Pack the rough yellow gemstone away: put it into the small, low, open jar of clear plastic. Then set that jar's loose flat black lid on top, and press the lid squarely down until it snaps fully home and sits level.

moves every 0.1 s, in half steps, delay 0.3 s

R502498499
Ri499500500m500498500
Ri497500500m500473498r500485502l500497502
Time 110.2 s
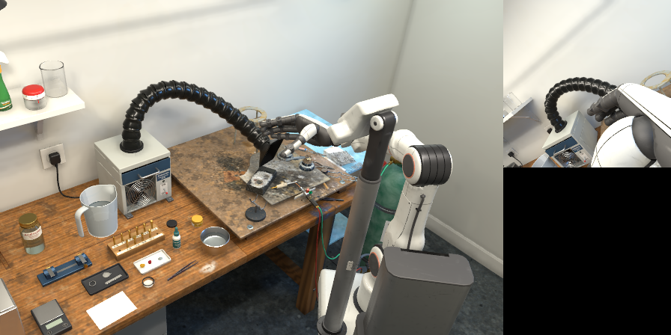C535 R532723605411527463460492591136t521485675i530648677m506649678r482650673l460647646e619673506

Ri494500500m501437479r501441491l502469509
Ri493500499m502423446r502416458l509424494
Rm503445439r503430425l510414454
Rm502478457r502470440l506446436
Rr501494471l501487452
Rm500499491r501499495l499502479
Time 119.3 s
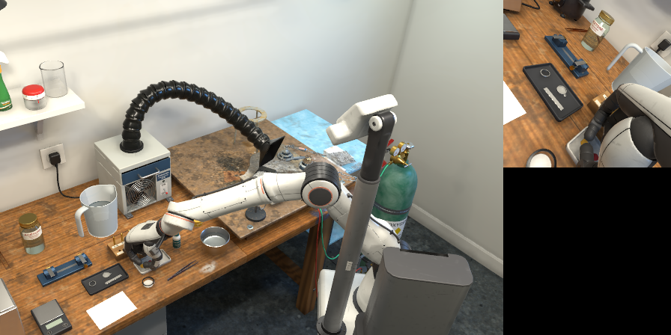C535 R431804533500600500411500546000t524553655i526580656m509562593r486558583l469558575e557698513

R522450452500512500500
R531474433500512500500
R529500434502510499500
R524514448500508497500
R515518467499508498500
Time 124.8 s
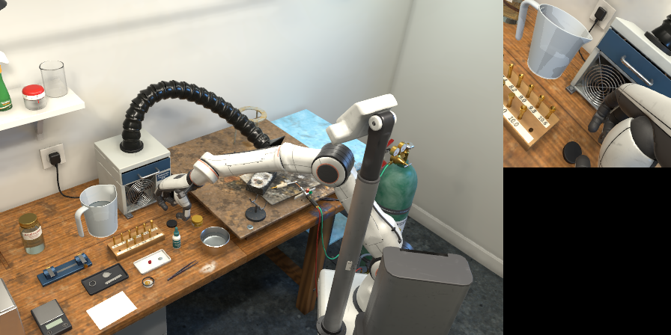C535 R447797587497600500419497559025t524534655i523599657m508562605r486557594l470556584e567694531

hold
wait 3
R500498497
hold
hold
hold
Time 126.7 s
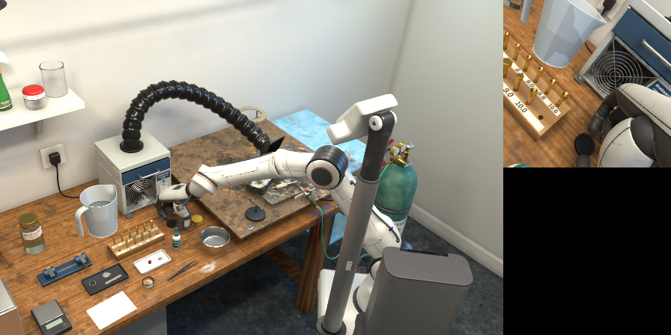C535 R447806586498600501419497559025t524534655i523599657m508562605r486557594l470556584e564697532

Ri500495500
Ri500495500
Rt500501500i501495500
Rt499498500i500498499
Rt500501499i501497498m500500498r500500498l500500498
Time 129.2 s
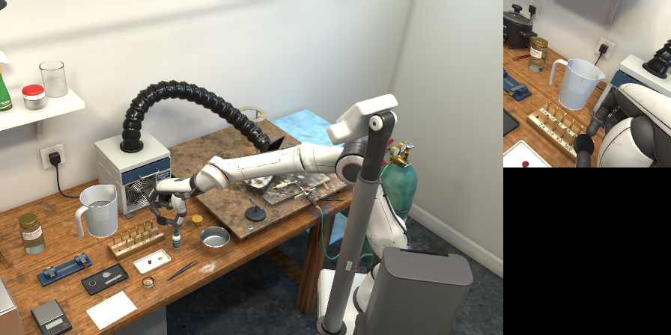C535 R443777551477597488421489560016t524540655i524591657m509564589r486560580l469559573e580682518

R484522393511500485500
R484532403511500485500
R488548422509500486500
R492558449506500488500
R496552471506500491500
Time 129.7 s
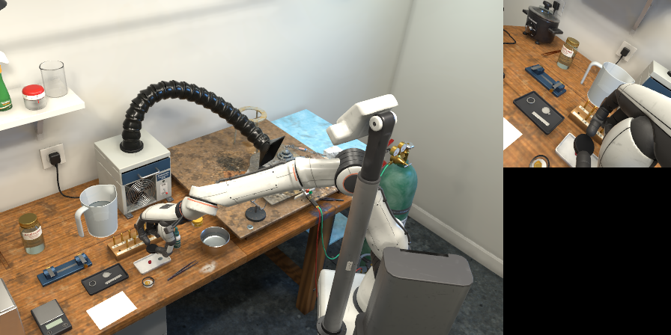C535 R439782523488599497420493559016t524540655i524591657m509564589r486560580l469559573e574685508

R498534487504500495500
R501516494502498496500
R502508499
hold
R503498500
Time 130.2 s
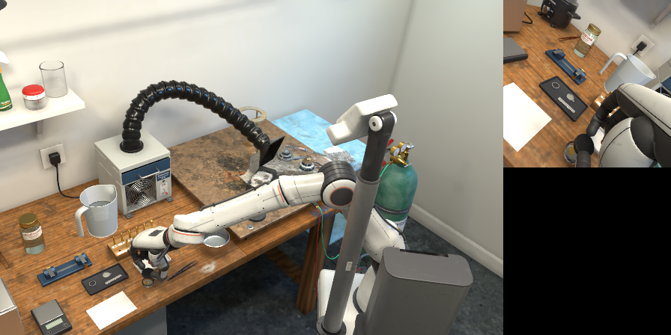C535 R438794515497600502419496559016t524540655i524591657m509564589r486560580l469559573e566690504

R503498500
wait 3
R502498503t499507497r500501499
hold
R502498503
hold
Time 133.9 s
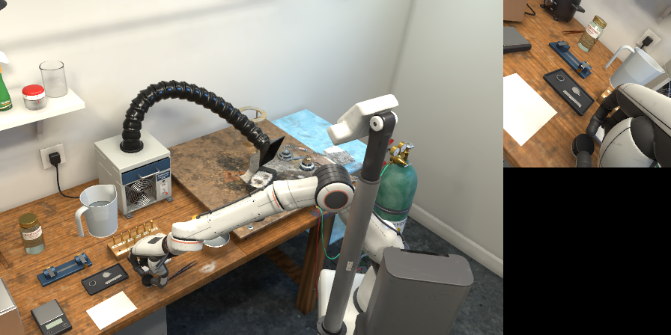C535 R438801515497600502419497559016t524539654i525590656m509564589r486561580l469559573e563693504

hold
Rt501512495
hold
hold
R501500502
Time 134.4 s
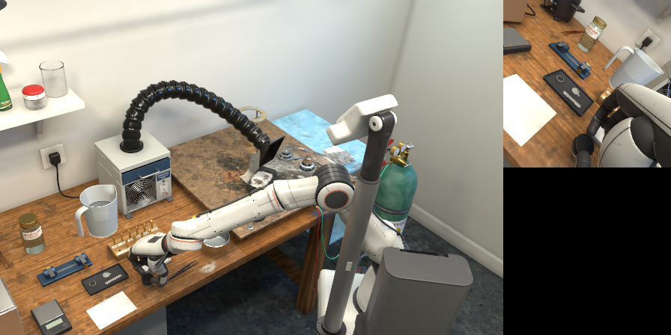C535 R438799515497600502419497559016t524540655i524590657m509564589r486561580l469559573e563692504

R501504502
hold
R503504500t500509497i501491497
Rt500503499i501497499
Rt500499500i500501500
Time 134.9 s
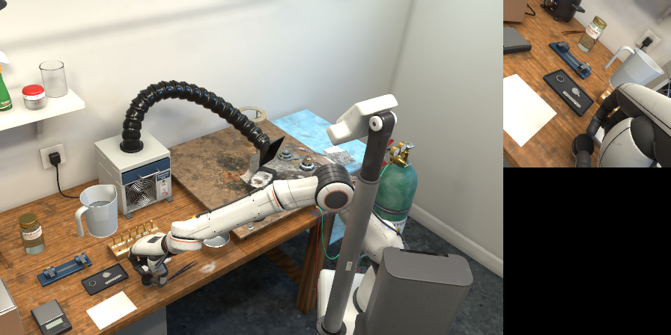C535 R438800515497600502419497559016t525540655i524590657m509564589r486561580l469559573e563693504

Rt500498500
Rt500497500i500503500
Rt500497500
Rt499497500i499504500m500500501r500500501l500500501
Rt499499500i499504500m500499508r500500504l500500504
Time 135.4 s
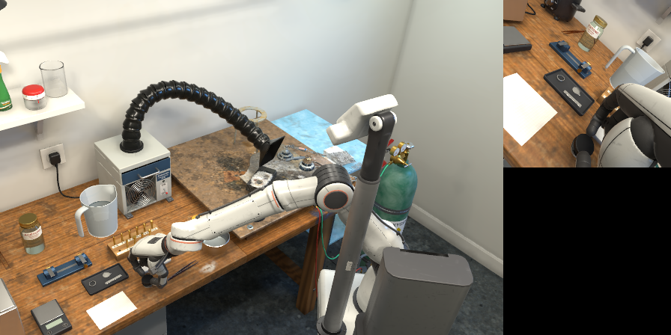C535 R438801515497600502419497559018t524538655i525592657m509564589r486561580l469559573e563693504

Rm500497510r500497508l500498504
Rt500501500m500498511r500498505l501497508
R501494502t500499500i500501500m500500508r500497508l501499505
R504476502497500502500t500496500i500504500m500501506r500498506l500501504
R510454503495500504500r500498505l501500502
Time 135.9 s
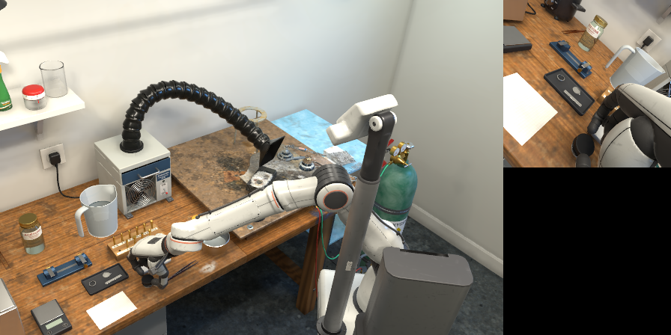C535 R438801515497600502419497559021t524536655i524597657m509561599r486559586l469557578e563693504

R520440503489500505500r500500503l501500502
R530440503481500508500
R535440504477498512500l500499502
R539440506473498514500
R538442505472500516500
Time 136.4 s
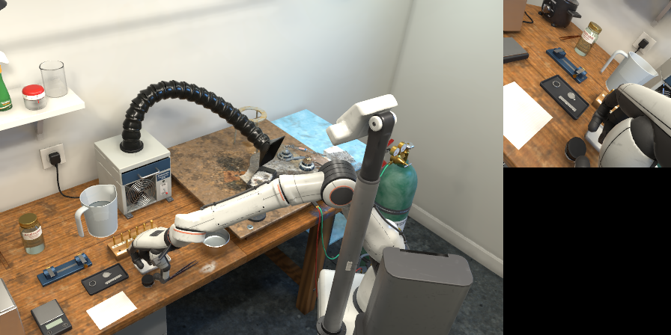C535 R440791515494600496420498559027t524532655i524601657m509562605r486557593l469557583e571687506

R536446506473500514500l501499501
R531456505477498512500
R521470505480498510500l501500500
R511484502486500505500
hold
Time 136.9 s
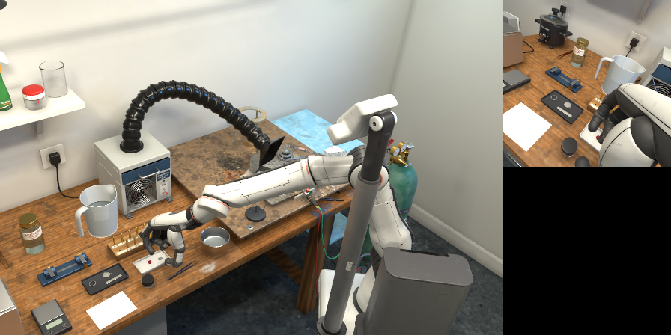C535 R449776515481594473419501559028t524532655i524601657m509562605r486557594l470555585e588678510

R503498500500500500500
hold
hold
hold
hold
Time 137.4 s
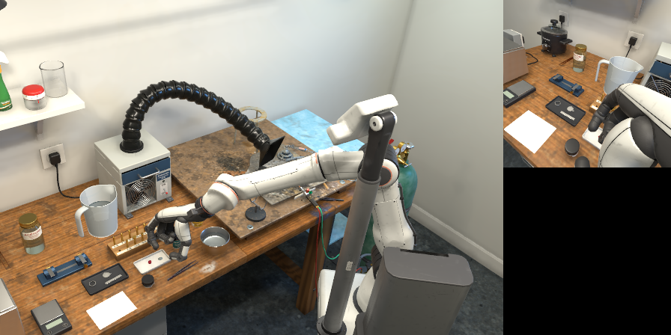C535 R450773515478591466419502559028t524532655i524601657m509562605r486557594l470556585e590678510

hold
hold
hold
hold
hold
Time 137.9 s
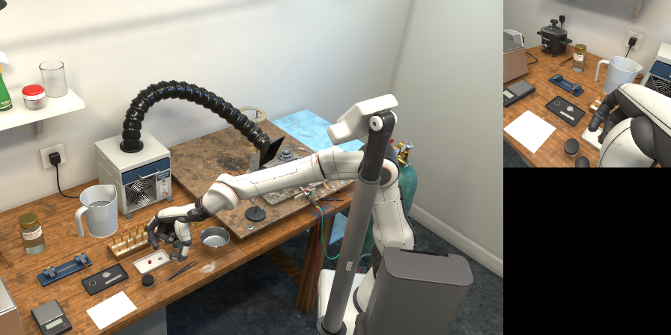C535 R450773515478591466419502559028t524532655i524601657m509562605r486557594l470556585e590678510

hold
hold
hold
hold
hold
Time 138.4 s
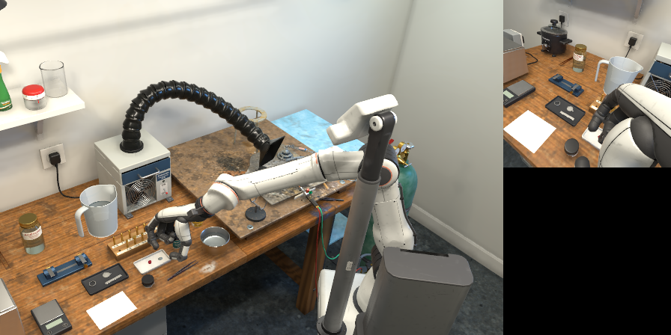C535 R450773515478591466419502559028t524532655i524601657m509562605r486557594l470556585e590678510

done
